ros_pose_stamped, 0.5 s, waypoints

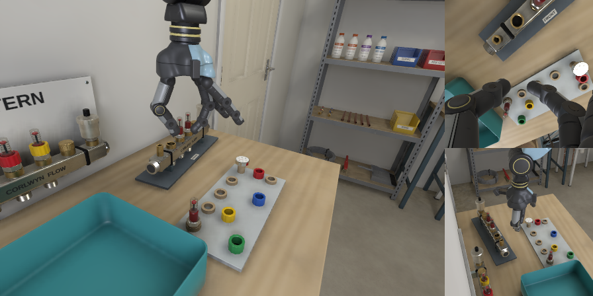R 741 19 172, 1 -1 -100, -46 -89 0, 25, tips 0 -25 176, 30 120 161, 0 23 178, -30 124 157. Camera 383 385 378, 50 -74 -45, -80 -59 7
pose: {position: {x: 0.7407, y: 0.0187, z: 0.1719}, orientation: {x: 0.972, y: -0.235, z: 0.005, w: 0.003}}
gripper: {position: 0.0248}
thumb: {thumb_x: 0.0000, thumb_y: -0.0252, thumb_z: 0.1758}
index: {index_x: 0.0303, index_y: 0.1201, index_z: 0.1611}
middle: {middle_x: 0.0000, middle_y: 0.0229, middle_z: 0.1781}
ring: {ring_x: -0.0303, ring_y: 0.1241, ring_z: 0.1573}

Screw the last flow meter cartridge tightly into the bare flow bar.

pose: {position: {x: 0.6514, y: 0.0915, z: 0.1394}, orientation: {x: 0.972, y: 0.235, z: 0.002, w: 0.004}}
gripper: {position: 0.0270}
thumb: {thumb_x: 0.0000, thumb_y: -0.0264, thumb_z: 0.1763}
index: {index_x: 0.0303, index_y: 0.1261, index_z: 0.1562}
middle: {middle_x: 0.0000, middle_y: 0.0241, middle_z: 0.1786}
ring: {ring_x: -0.0303, ring_y: 0.1248, ring_z: 0.1566}
